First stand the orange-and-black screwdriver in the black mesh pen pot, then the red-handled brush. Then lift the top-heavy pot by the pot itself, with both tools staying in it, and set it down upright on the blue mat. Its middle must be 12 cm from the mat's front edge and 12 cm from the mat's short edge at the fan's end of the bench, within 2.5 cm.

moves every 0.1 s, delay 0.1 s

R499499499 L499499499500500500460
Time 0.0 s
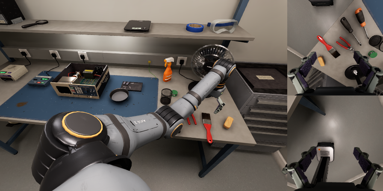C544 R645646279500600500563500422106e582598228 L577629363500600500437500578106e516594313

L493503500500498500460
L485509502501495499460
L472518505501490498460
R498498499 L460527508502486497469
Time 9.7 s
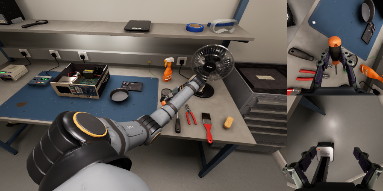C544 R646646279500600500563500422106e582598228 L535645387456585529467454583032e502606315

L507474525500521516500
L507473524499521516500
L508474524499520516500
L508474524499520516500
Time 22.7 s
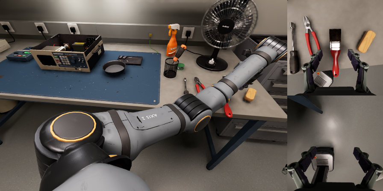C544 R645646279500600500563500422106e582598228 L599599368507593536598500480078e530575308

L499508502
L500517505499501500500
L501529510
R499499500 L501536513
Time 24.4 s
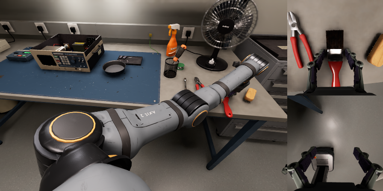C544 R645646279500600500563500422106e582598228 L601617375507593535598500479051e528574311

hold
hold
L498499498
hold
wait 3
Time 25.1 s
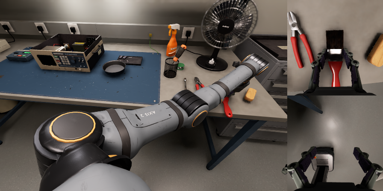C544 R645646279500600500563500422106e582598228 L601617375507593535598500479050e528574311

L498499498
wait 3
L498493501503499499500
L497486504506497499500
L493472511511494498500
L486461518516491497500
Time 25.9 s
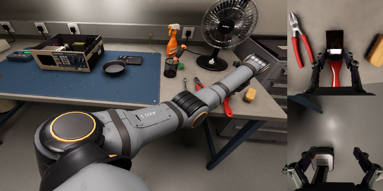C544 R645646279500600500563500422106e582598228 L601615375507592539598500481050e528576310

L477452525520490497500
L469449529522489497500
L461449532522489497500
L456450534521489497500
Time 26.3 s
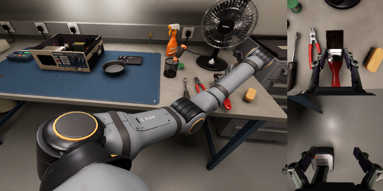C544 R645646279500600500563500422106e582598228 L596603382506583555599500490050e527581309

L451452535521489498500
L449454535520489498500
L447457534520490499500
L446458535520490499500
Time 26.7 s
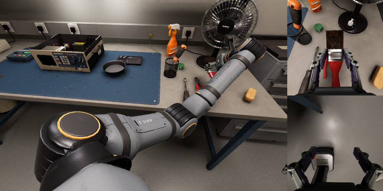C544 R646646279500600500563500422106e582598228 L580586394500567574600497502050e522589310

L445460534520491499500
L444460534520491499500
L443461534520491499500
L442463533520491499500
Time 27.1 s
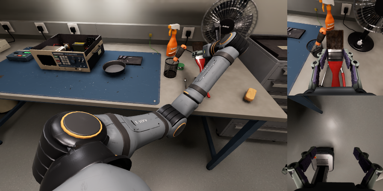C544 R646646279500600500563500422106e583598228 L563574405493550586599494511050e515594315

L442463533521491499500
L443465532523491499500
L446467530524491499500
L449470528524491499500
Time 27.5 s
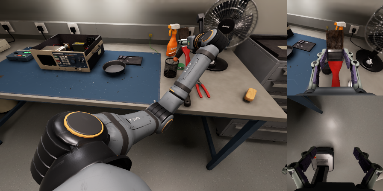C544 R646646279500600500563500422106e583598228 L547564415486532594598491518050e507597320

L455475524524491500500
L462480520524492500500
L473487513522493500500
L482492508519495500500
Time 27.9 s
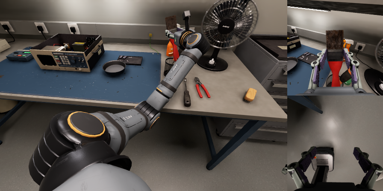C544 R646646279500600500563500422106e583598228 L531555424476504597596484524050e495602325

L490496503515496500500
L495498500510497500500
L498499499506498500500
hold
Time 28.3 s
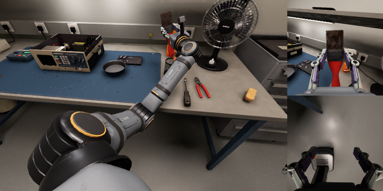C544 R646646279500600500563500422106e583598228 L527554425472488595594480526050e493604324

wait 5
L500498499
hold
hold
L500498498
hold
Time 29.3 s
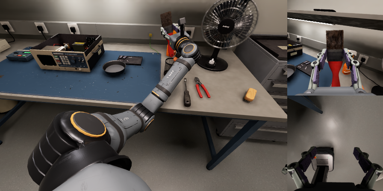C544 R646646279500600500563500422106e583598228 L528554426471487595594480526050e493604324

hold
L500505497
L501514495499500500500
L503527493
L504536492
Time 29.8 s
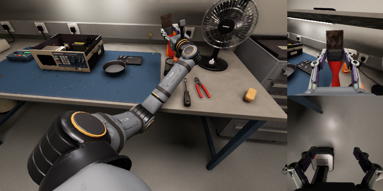C544 R646646279500600500563500422106e583598228 L528558425471488595594480526050e492605323

L505543492
L505545492
L504543492
L503539492
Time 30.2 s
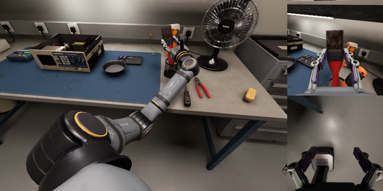C544 R646646279500600500563500422106e583598228 L530572423471488595594480526050e491610318

L503533493
L503526494
L502518496
L501511497500500500520
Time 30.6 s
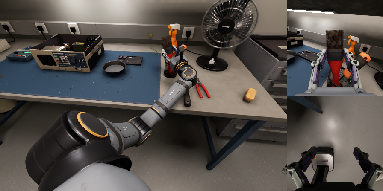C544 R646646279500600500563500422106e583598228 L531582421471488595594480526050e490613314

L500505498
hold
hold
hold
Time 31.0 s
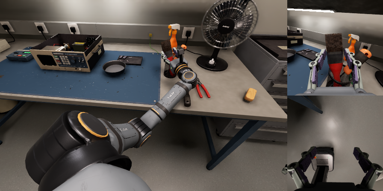C544 R646646279500600500563500422106e583598228 L531583421471488595594480526069e490614314

hold
hold
hold
L500500494499500500500
L502501488497500501500
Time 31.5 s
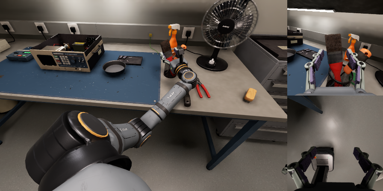C544 R646646279500600500563500422106e583598228 L531584421471488595594480526070e490614314

L507505477494500501500
L513508467490499502500
L520515459487499503500
L526521456483499503536
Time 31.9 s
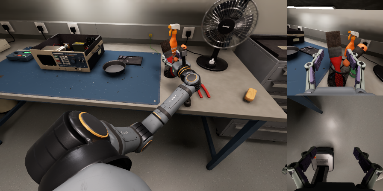C544 R646646279500600500563500422106e583598228 L535586412471496596595484528070e493616308

L529527460481499504500
L528529468480498504500
L520527485481499504500
L511523501483499503500
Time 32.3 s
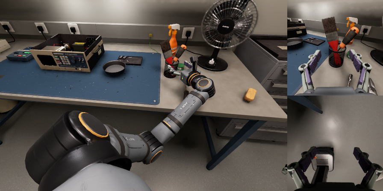C544 R646646279500600500563500422106e583598228 L544595402469515594595494532098e502616300

L503516511487499502500
L498510513491499501500
L497505509
L498501504
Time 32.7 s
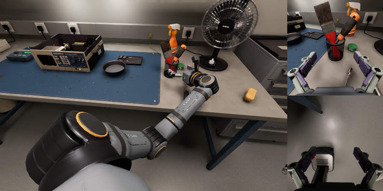C544 R646646279500600500563500422106e583598228 L544600405468525591594500533106e503613304

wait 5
L499499500
hold
hold
hold
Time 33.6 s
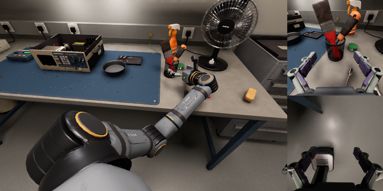C544 R646646279500600500563500422106e583598228 L544600406468526591594500533106e503612305

hold
L497501505
L495503512500501500500
L491506523
L489508530
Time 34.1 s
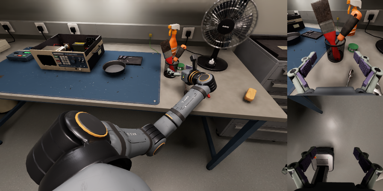C544 R646646279500600500563500422106e583598228 L543601409468526591595500533106e502612307

L487509534
L488508534
L489507529
L491505524
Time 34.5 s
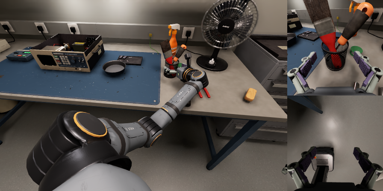C544 R646646279500600500563500422106e583598228 L540604419468526591595500533106e500610312

L493503517
L495502511
hold
hold
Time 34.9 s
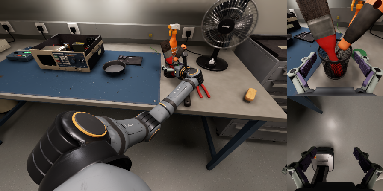C544 R646646279500600500563500422106e583598228 L538606425468526591595500533106e498607317

hold
L500499499500500500460
hold
hold
hold
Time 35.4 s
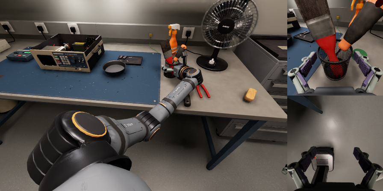C544 R646646279500600500563500422106e583598228 L538606425469526591595500533099e498607317

hold
hold
hold
hold
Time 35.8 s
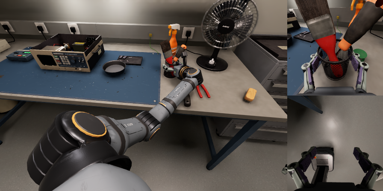C544 R646646279500600500563500422106e583598228 L538606425468526591595500533078e498607317

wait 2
L499495499
L498491498
L493481495500499500500
L486473490500497500500
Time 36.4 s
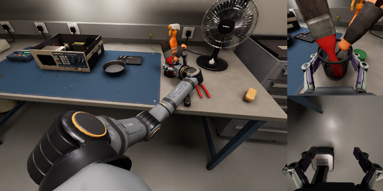C544 R646646279500600500563500422106e583598228 L537604425468526591595500533078e498607317

L473471481500495500500
L461473472500494500500
L451479466501494500500
L446484463501494500500
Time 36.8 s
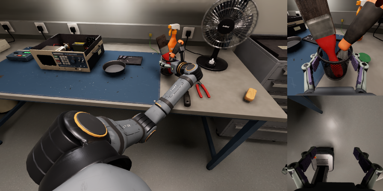C544 R646646279500600500563500422106e583598228 L527596418464527590593500537078e491611316

L444490462501494500500
L444493462500494500500
L444497462500493501500
L444499462500493501500
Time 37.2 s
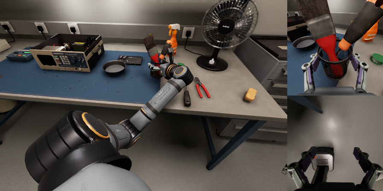C544 R646646279500600500563500422106e583598228 L510594406460526588591500542078e475618314

L446502463500493501500
L450505465500493500500
L458509471500493500500
L468512478500494500500
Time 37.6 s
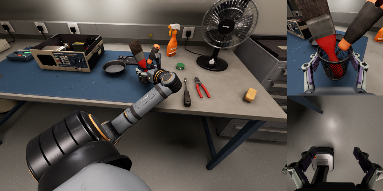C544 R646646279500600500563500422106e583598228 L495596395454526585588500548078e457618313

L479512486500495501500
L489510492
hold
hold
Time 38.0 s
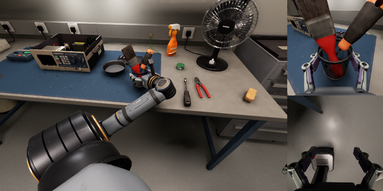C544 R646646279500600500563500422106e583598228 L490599392450526583586501551078e451617312

hold
hold
L499501498
L499504498500500499500
L499508498
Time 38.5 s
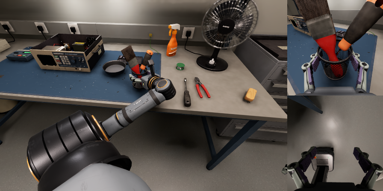C544 R646646279500600500563500422106e583598228 L490600392450526583586500551078e451617312

L500510498
L500511498
L500509499
L499506499
